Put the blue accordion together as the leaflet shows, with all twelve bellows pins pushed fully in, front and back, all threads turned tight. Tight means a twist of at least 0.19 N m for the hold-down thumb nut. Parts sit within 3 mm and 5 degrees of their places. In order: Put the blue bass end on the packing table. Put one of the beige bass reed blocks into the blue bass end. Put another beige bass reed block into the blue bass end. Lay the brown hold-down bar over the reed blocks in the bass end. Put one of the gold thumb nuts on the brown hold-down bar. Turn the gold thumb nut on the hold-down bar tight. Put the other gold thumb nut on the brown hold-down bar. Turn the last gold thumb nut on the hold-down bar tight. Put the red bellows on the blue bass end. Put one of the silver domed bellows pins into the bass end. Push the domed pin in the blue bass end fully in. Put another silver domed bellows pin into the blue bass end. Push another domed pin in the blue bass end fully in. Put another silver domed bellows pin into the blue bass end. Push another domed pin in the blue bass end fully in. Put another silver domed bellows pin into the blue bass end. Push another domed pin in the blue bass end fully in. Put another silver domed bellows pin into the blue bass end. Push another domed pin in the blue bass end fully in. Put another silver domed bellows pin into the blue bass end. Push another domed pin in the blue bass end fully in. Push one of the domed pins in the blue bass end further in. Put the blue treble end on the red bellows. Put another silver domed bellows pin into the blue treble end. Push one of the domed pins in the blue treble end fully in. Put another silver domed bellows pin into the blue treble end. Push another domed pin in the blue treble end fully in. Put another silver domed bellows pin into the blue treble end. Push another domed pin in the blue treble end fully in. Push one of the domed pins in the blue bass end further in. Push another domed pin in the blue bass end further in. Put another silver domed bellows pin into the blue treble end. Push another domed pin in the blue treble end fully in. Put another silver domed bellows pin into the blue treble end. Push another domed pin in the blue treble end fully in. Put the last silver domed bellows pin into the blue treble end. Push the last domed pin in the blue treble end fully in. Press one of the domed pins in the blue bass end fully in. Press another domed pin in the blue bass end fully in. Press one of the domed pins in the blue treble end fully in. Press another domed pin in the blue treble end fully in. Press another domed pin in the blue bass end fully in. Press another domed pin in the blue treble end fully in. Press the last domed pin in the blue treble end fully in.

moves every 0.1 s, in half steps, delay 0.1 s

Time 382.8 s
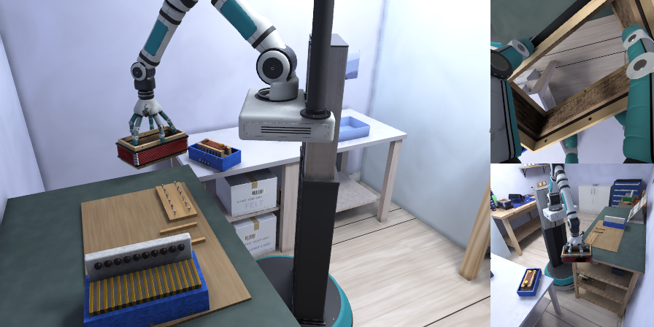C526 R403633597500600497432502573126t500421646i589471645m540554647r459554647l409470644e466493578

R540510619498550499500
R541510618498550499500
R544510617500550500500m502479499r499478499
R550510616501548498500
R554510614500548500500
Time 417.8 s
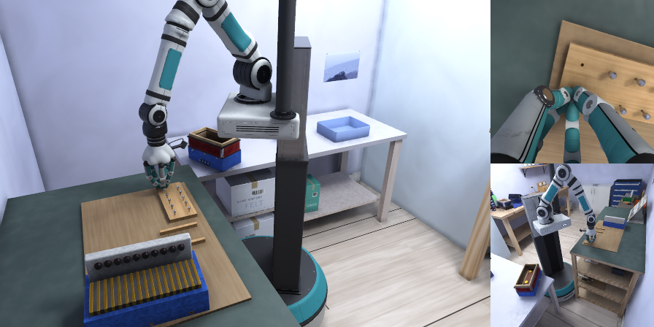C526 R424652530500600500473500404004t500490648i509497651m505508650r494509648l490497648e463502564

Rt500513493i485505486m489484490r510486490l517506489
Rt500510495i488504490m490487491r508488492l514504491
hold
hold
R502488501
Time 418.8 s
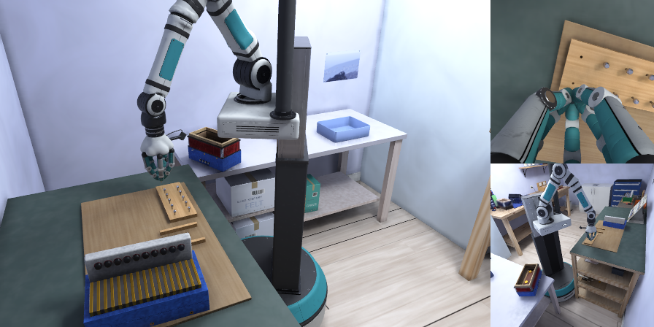C526 R423641531501600501473501404003t500491648i509497647m505508650r494508648l490497648e469496570

R473476572521500491500t500512493i486506491m488484489r510486489l517505489
R464502607529500486500t500513492i485506490m487483487r511484488l519506488
R460520626534500483500
R461526634537500482500
R463528638538500481500l518506488
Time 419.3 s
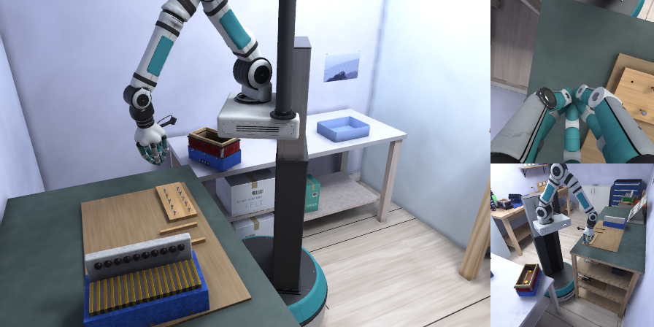C526 R415641559514596526475529408002t500491647i509498647m505508650r494508648l491497648e459500574

R469528640538502481500
R476532640537502479500
R482536639535500478500
R486540640536500477500
R494542640535500476500
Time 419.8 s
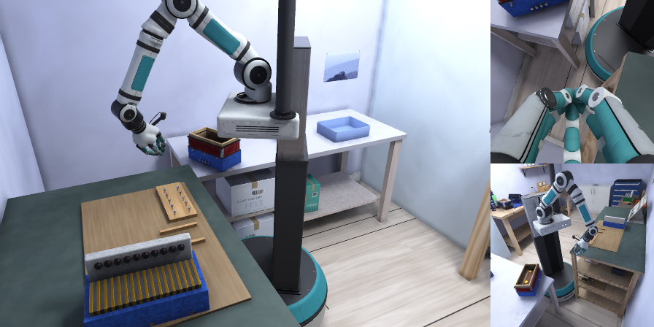C526 R409649597533578553483560422002t500491647i509498647m505508650r494508648l491497648e440514580

R503548637532500476500
R511554636530500475500
R521562633529498474500
R529566628527498472500
R539572621522498472500
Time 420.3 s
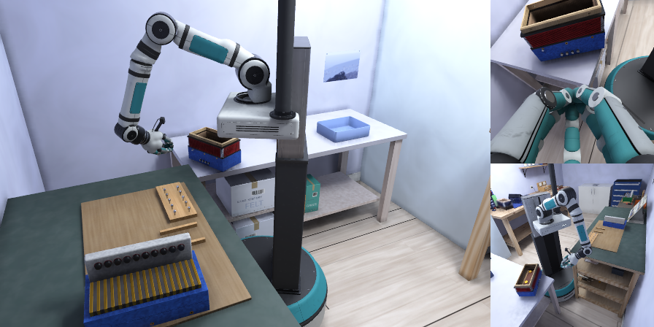C526 R413663632550551570501580440002t500491647i509498647m505508650r494508648l491497648e422537592

R548578615521496471500t499513493i486506491
R561584607518496471500
R570586599514496473500
R572578585511494478500
R568564573507494483500
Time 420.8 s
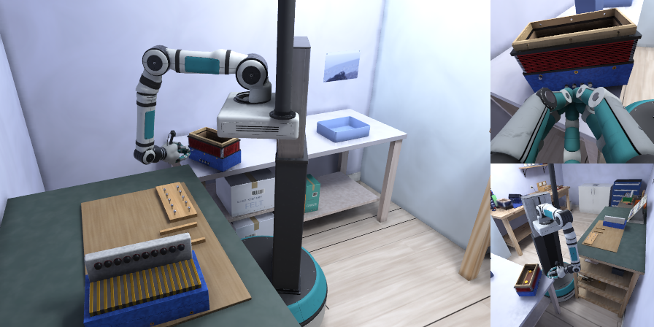C526 R429683660558527577523585453002t500491648i509498647m505508650r494508648l491497648e416567609

R551542553504496491500
R533522533501498496500
R516508516
hold
hold
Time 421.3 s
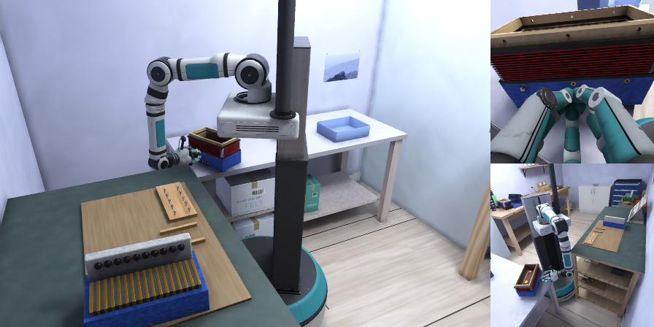C526 R436689668558523578529584454002t500491648i509498647m505508650r494508648l491497648e417575616

hold
Rt499513493m487482487r512485488l518507488
Rt499512493i488506492m488483488r511485489l517507489
R505500506500504500500t499511494i490505493m489485489r510487490l515506490
R508502513501508498500t499509494i491505494m489486490r509488491l514505491
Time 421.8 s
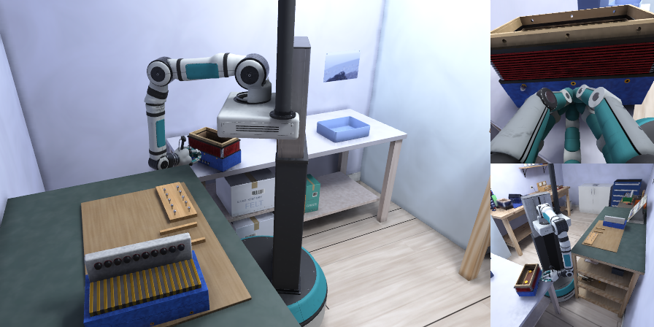C526 R437689668559523578528584454002t500491648i509498647m505508650r494508648l491498648e417575616

R510504514501510498500t499509495i492504495m490487491l513504492
R510504514503508500500t499508495r508489492
R508502513t499508496i493504496l512503493
R509502509500502500500t499508496m491488492
R507500507t499508496r507490493
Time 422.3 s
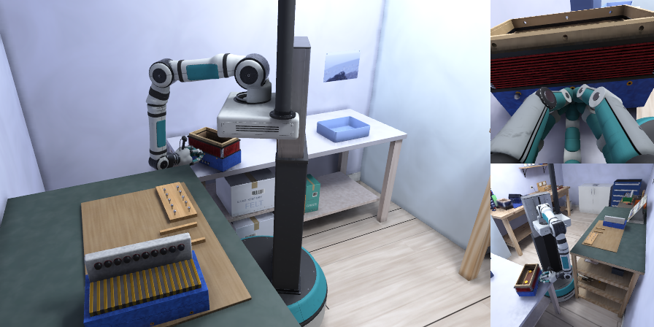C526 R439690671563521574526585454003t500491648i510498647m505508650r495508648l491497648e418577620

R505500506t499508496l511504493
R505500503t499508496
R505500503
R507500505t499508496i493503496m491489492l511504494
R507500507t499508496
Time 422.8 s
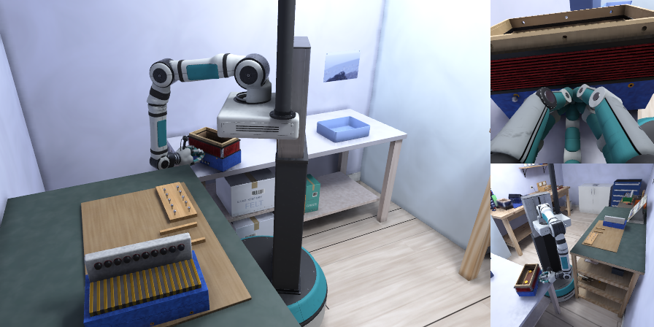C526 R439690672563521574526585454003t500491648i510498647m506508650r495508648l491497647e418577621

Rt499508496
Rt499508496
R507502505
hold
R507500505
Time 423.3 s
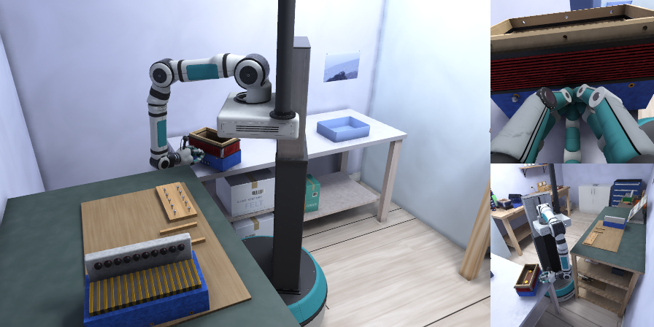C526 R439691672563521574526585454003t500491648i510498647m506508650r495508648l491497648e418577621

R503498502
R501498498
R501498498
R504500498
hold
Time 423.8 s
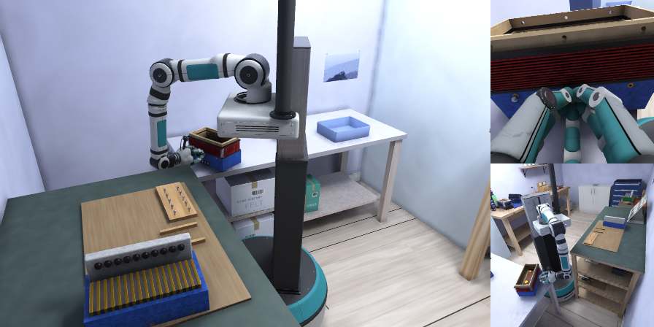C526 R440690672564521574526585453003t500490648i510498647m506508650r495508648l491497648e418577621

R505500503
R505500506
R507500505
Rt499508496m490490493l511503494
hold
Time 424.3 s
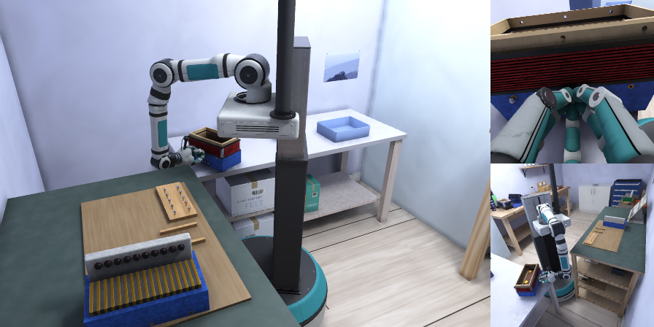C526 R440691672563521574526585454003t500491648i510498647m506508650r495508648l491497648e418577621

R502498501
hold
hold
R505500503
R507502507
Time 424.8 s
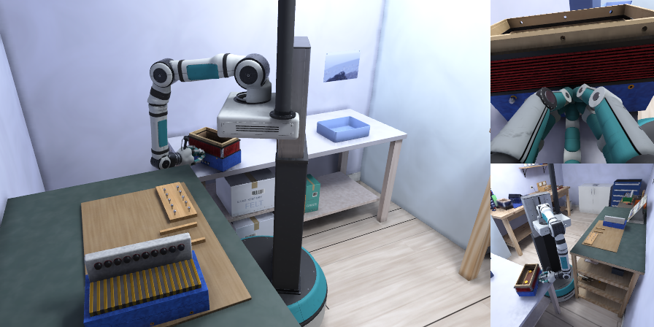C526 R441691673563521574526585454003t500491648i510498647m505508650r494508648l491497648e418577622

R507504510
R507504510
hold
hold
hold
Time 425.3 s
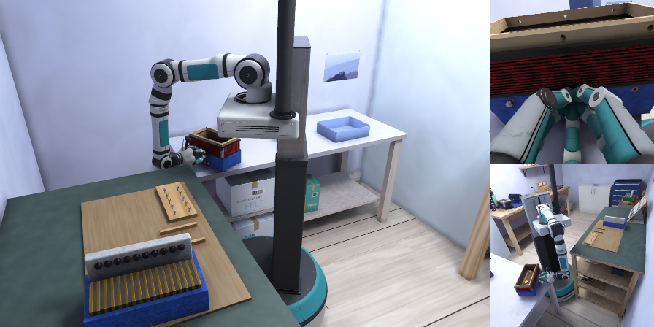C526 R442692674564521574526585454003t500491648i510498647m505508650r494508648l491497648e418578623

R503500502t500504498i497502498m495494497r503495497l505502497
R503502502t500501500i499500500m499500500r501500500l501500500
Rt500499500i501500500m501501499r500501500l499500500
R503504502t500499500m501501498
Rt500499499i501500499m501501498r500500499l499500499
R502502501t500498500i502499500r499500499l499499499
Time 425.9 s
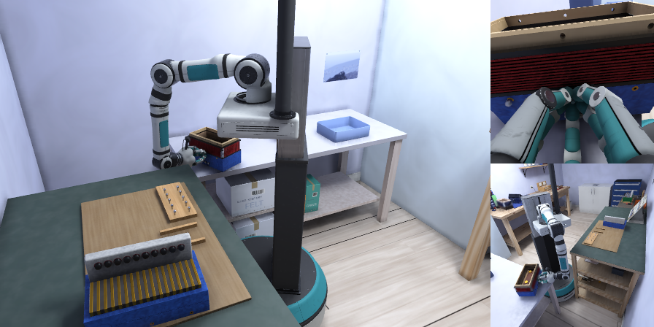C526 R442692674563521574526585454007t500490648i511497648m507510650r493510648l489496648e418579623

Rt500494500i505498500m502504499r497503499l495498500
R500500500t500492499i506497499m503505498r497504499l494498499
Rt500492498i503498499m502503498r498503499l496499499
hold
Rt500501500i499500500
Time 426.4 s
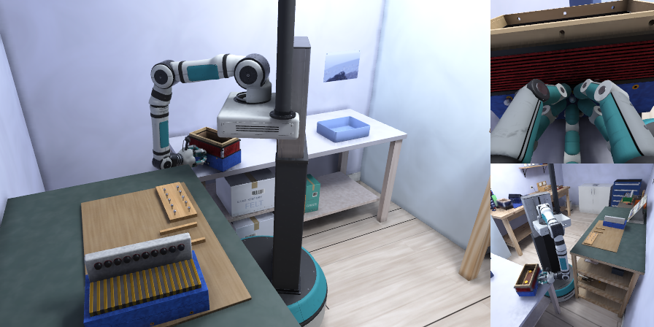C526 R442693674564521574526585454017t500482647i516495647m509514647r491513647l485495647e418579623

Rm500499500
R501498498
R493498490t500502500l501500500
R485500480t500501500
R489500477
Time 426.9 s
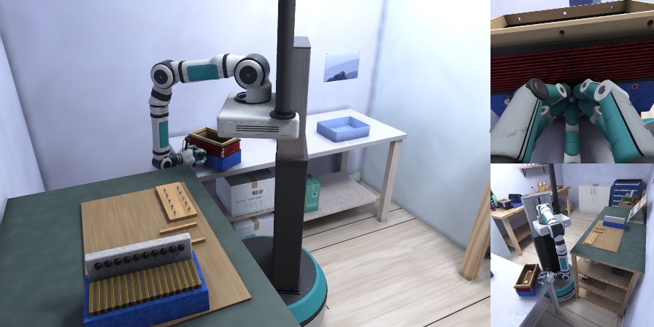C526 R440692673563521574526585454016t500484647i515495647m509513647r490513647l484495647e418579621

R498498479
R509496484
R515496489
R517498497
R517498504
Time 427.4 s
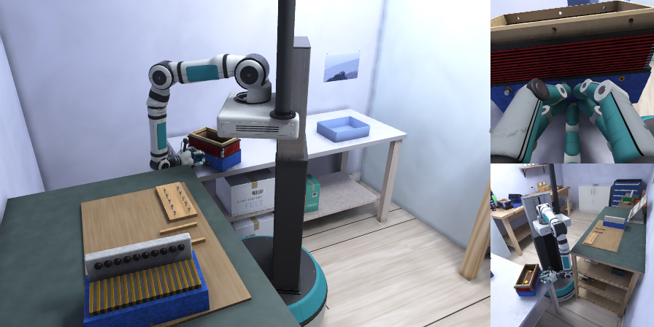C526 R441692668563521574526585454016t500484647i515495647m509513647r490513647l485495647e417578618

R513496509
R509494509
R509496509
R509498509
R507498507
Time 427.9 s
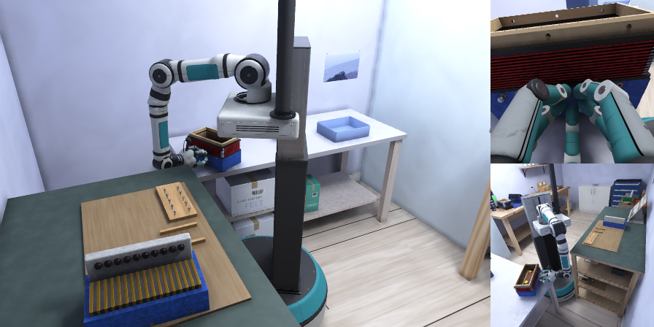C526 R444692670563521574526585453016t500484647i515495647m509513647r490513647l485495647e418577620

hold
hold
hold
hold
R502500501
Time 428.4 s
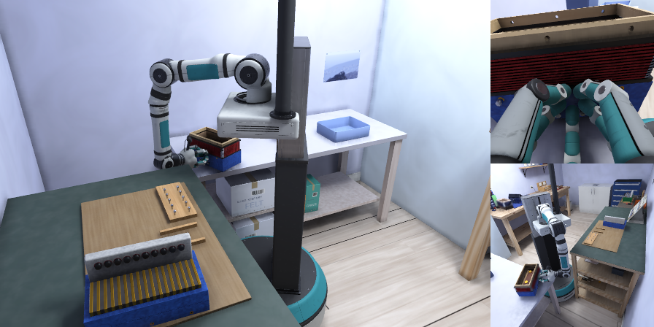C526 R444691671563521574526585454016t500484647i515495647m509513647r490513647l485495647e418577621

hold
hold
hold
R503498502l499501500
hold
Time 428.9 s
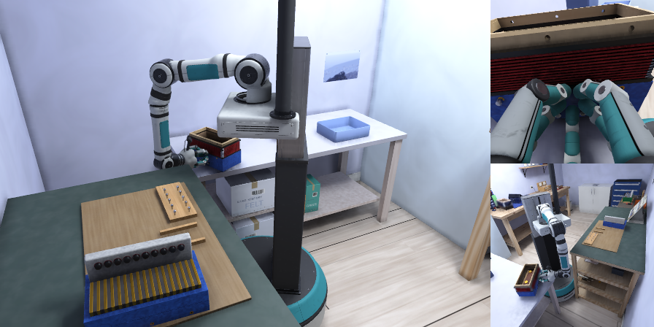C526 R444692671563521574526585454016t500484647i515495647m509513647r490513647l485495647e418577621

R503498502
hold
hold
R502500501l498499501
R500500500
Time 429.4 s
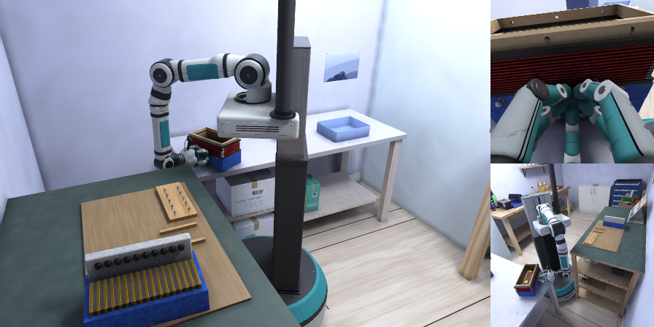C526 R444691671563521574526585454016t500484647i515495647m509513647r490513647l486496646e418577621

R493496493
R484492481l498499501
R468484465
R456474452500500503500l501500500
R437452443500500510500l501500500
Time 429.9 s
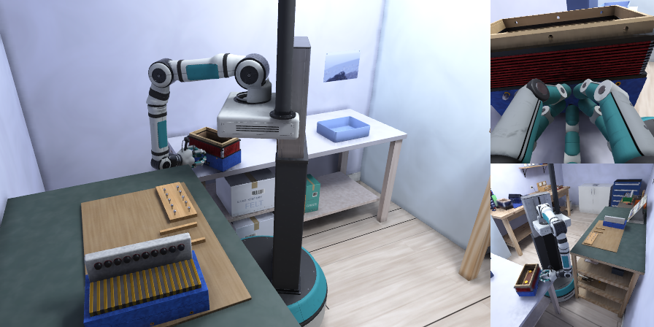C526 R439689666563521574526585454016t500484647i515495647m509513647r490513647l484495647e416575614

R426428438500502517500
R422406430497502525500
R425396422495500528500
R435394412492500529500
R445398402489500529500
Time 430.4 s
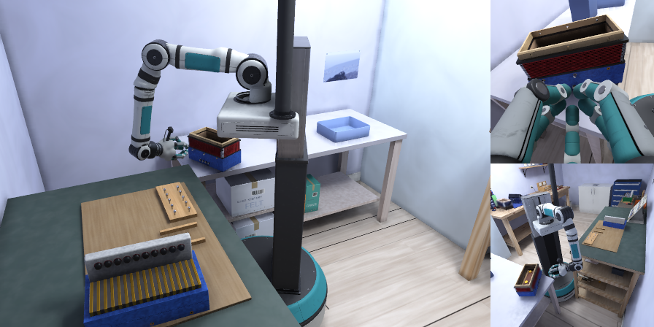C526 R421671649558533574511587452016t500484647i515495647m509513647r490513647l485495647e417553602

R457404391485500531500
R470410383482500532500
R484420374478498531500
R497432366474498530500
R511444360470498528500
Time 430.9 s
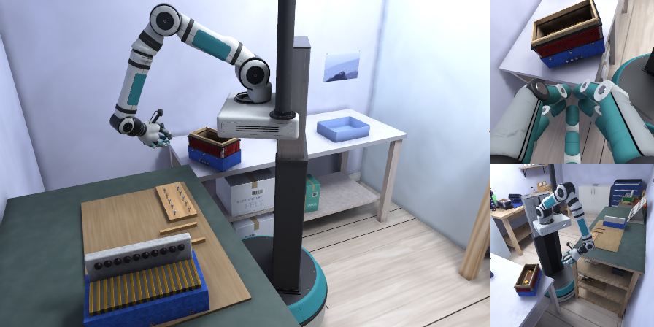C526 R409645615542561567486578439016t500484647i515495647m509513647r490513647l485495647e436517583

R520456357466496527500
R530470357464496526500
R540482357464496523500
R548492357461496521500
R554500359459496520500
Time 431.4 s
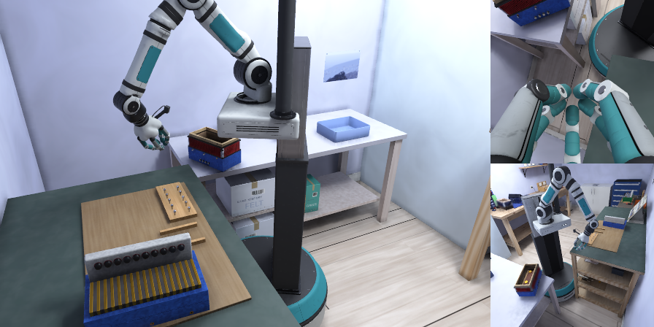C526 R414637580523584549474554420016t500484647i515495647m509513647r490513647l485495647e454503576

R558510362458496517500
R565518364458496517500
R568522369460498515500
R570524381461500514500
R557522406467502508500
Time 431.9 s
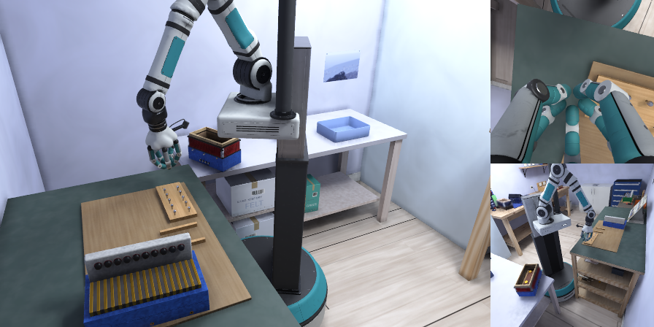C526 R431641538504599514471515405016t500484647i515495647m509513647r490513647l485495647e472496569

R541518439477502505500
R521510471488500504500
R507504493494500501500
hold
hold
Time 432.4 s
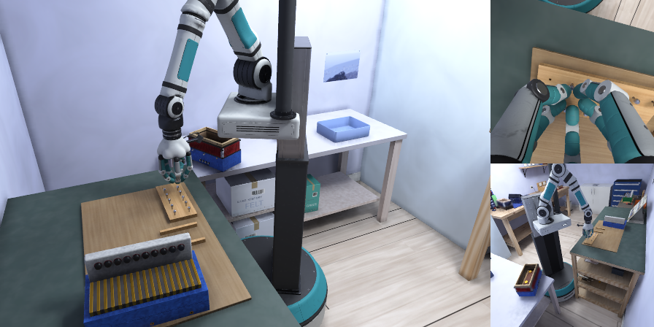C526 R438645526500600500470500405016t500484647i515495647m509513647r490513647l485495647e474496566

hold
hold
R502512501
R502526501
R502530501
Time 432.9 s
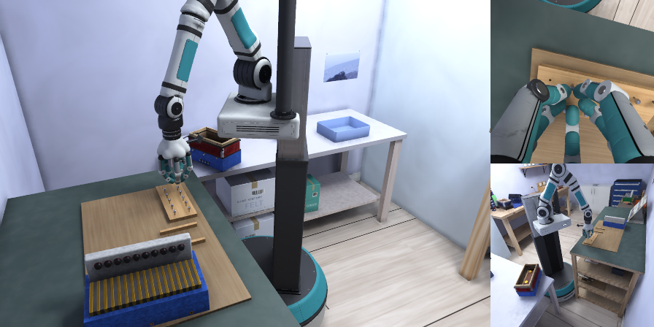C526 R438646526500600500470500405016t500484647i515495647m509513647r490513647l485495647e473496566

R500526500
R502516501
R502508501
hold
R500500503
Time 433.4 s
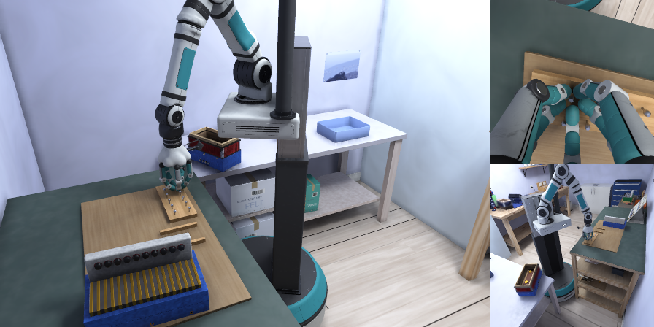C526 R438652526500600500470500405016t500484647i515495647m509513647r490513647l485495647e470499562

hold
hold
R502498501t500502500i498500500m499498500r501498500l502501500
Rt500505500i495501500m497496500r503496500l505502500
Rt500505500m497495500r503496500l505502500
Rt500505500i495502500m496495500r503495500l506502500
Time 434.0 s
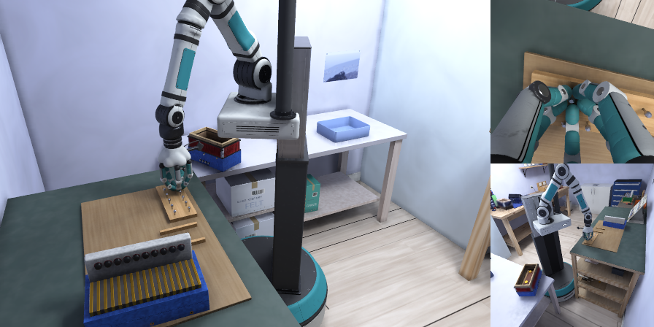C526 R438652526500600500470500405009t500488647i512496647m508510647r492511647l488496647e470499562

Rt500506500i495502500m496495500r503495500l506502500
Rt500506499i494502499m495493501r504495499l508502501
Rt500502499i492502501m497496500r505493501l505502501
Rt500505497i491502498m495493494r504495496l507503495
Rt500509495i489504492m491487489r508489491l514505489
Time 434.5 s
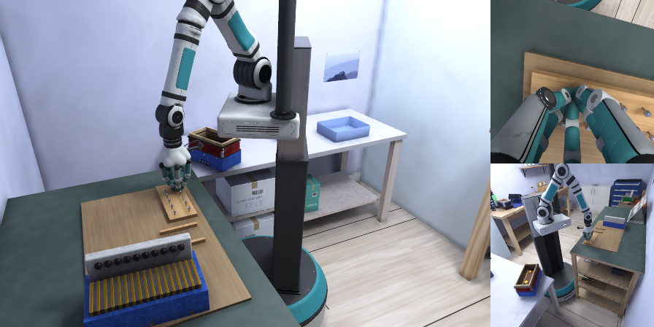C526 R438652526500600500470500405004t500490648i510497651m506508650r494508651l490497651e470499562

Rt500513492i483506485m488483485r511485485l519507484
Ri483506486
Rr510485488l518506488
Ri484506489
Rt500511494
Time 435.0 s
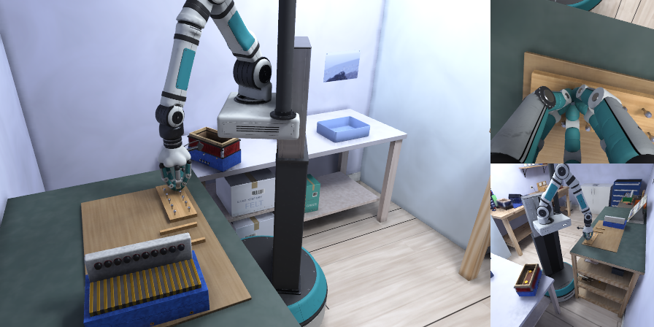C526 R438652526500600500470500405002t500491647i509497647m506508648r494508647l491497648e470499562

hold
R502496501
R502486501
R502472501
R500454503
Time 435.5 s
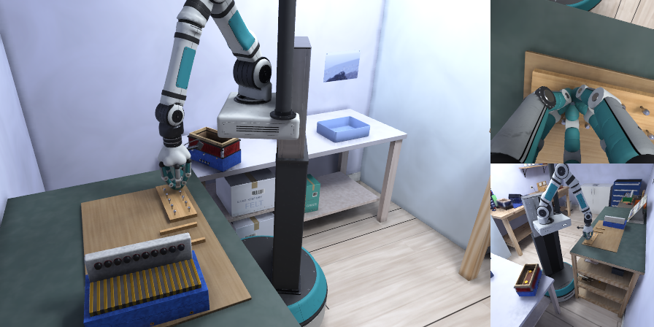C526 R438649526500600500470500405002t500491647i509497647m506508648r494508647l491497648e471498564

R498440506
R493442524504502498500
R486456551511506495500
R473484589521508491500i485506490l518508488
R465508622528510485500
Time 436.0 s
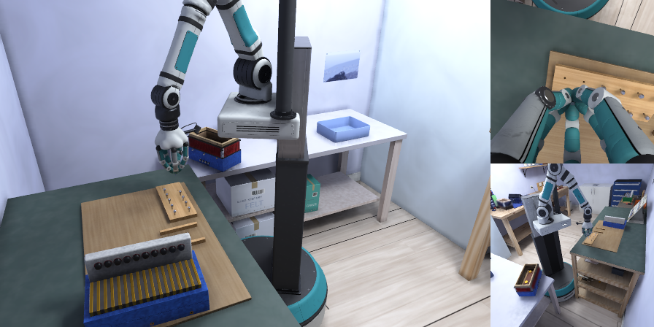C526 R435638537504600508467508406002t500491647i509497647m506508648r494508647l491497648e475493573

R466524641533512482500
R473528648534512480500
R481528651535512478500
R488528651535510476500
R498532651535508471500
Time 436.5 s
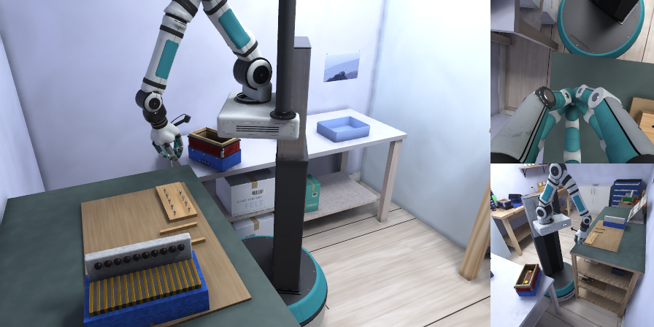C526 R429644576526591534463541417002t500491647i509497647m506508648r494508647l491497648e458499577

R504536650536506469500
R509542649537502465500i486507490m488484487l518507488
R515548645537500462500
R519558639533496460500
R523568629532492459500
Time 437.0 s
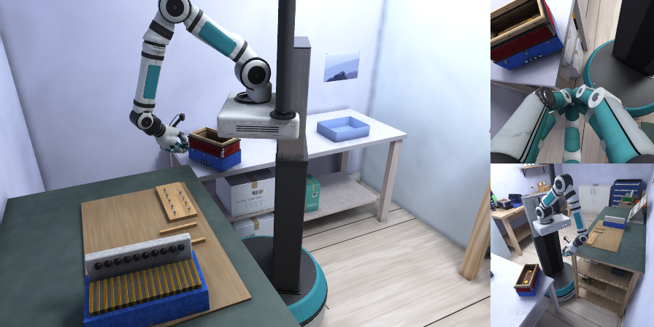C526 R433655615553563556481574435002t500491647i509498647m505508648r494508647l491497648e433520586

R529578614529490459500
R533584599525488461500
R537588585521484463500
R544594573519482467500
R549594566516482470500
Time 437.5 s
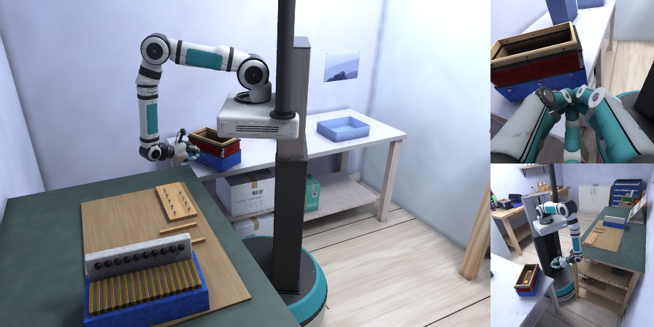C526 R442676640563528573516587453002t500491647i509498647m505508648r494508647l491497648e416558596

R554584565513484475500
R556568562508486481500
R546542550503492490500
R530518534i486507491m489483487r510484488
R514506518
